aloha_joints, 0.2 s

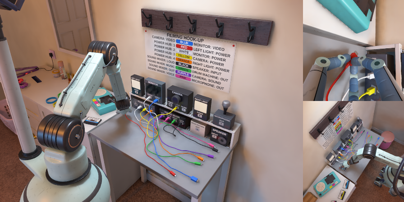R joints -20 52 108 -35 -34 71, 556 303 58, 52 55 -66, 86 -36 37, 6, tips 0 -16 146, 2 1 141, -12 8 146. Torso joints 318. Base. Camera -289 -666 863, 65 56 -51, 64 -77 -4
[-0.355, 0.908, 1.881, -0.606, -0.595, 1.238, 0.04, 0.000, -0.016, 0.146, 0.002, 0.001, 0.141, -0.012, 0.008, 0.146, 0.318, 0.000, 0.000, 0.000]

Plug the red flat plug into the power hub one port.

[-0.412, 0.897, 1.902, -0.301, -0.586, 1.130, 0.00, 0.000, -0.004, 0.140, -0.003, -0.001, 0.138, 0.001, -0.007, 0.136, 0.318, 0.000, 0.000, 0.000]
